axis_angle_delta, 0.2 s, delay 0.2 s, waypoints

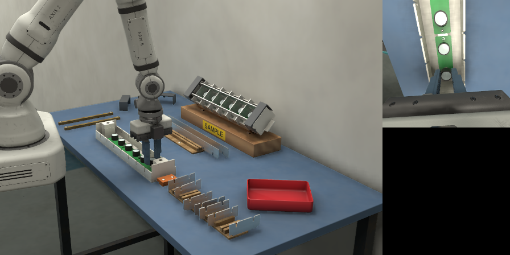R 418 -28 38, 1 0 -100, 98 21 1, 22. Base. Camera 35 -1371 670, 33 87 -36, 94 -35 0

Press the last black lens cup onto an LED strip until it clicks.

position: 0.0 0.0 -1.4; rotation: -0.36 0.40 -0.84 0.1; gripper: 0.1
base: 0.1 0.0 0.0
